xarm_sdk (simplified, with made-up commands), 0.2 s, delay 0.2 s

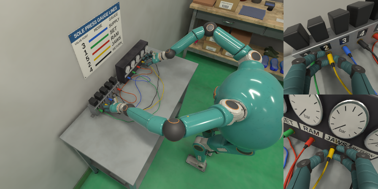R 756 -31 52, 80 21 -56, 41 -87 27, 14, tips 0 -14 147, 12 22 146, -12 12 144. L 714 455 53, 84 -6 -54, -23 -93 -27, 14, tips 0 15 146, 12 -22 146, -12 -11 144. Base. Camera 182 844 945, 35 -51 -78, -82 -57 1
right.set_servo_cartesian([755.7, -31.0, 52.5, 154.2, -51.9, 46.2])
right.set_gripper_position(97)
right.move_thumb(0.0, -14.5, 146.8)
right.move_index(11.5, 22.1, 145.8)
right.move_middle(-11.5, 11.9, 144.0)
left.set_servo_cartesian([714.3, 455.4, 52.5, -153.7, -53.0, -35.6])
left.set_gripper_position(96)
left.move_thumb(0.0, 14.7, 146.4)
left.move_index(11.5, -22.1, 146.0)
left.move_middle(-11.5, -11.0, 144.1)
base.move(0.0, 0.0, 0.0)

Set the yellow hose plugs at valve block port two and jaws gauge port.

right.set_servo_cartesian([744.0, -31.2, 48.0, 144.0, -47.6, 54.9])
right.set_gripper_position(99)
right.move_thumb(0.0, -14.3, 146.6)
right.move_index(11.5, 21.6, 146.1)
right.move_middle(-11.5, 12.1, 144.0)
left.set_servo_cartesian([701.9, 452.9, 47.2, -144.4, -47.8, -44.3])
left.set_gripper_position(91)
left.move_thumb(0.0, 13.6, 146.0)
left.move_index(11.5, -21.4, 146.2)
left.move_middle(-11.5, -10.4, 143.8)
base.move(-0.1, -0.1, 0.0)
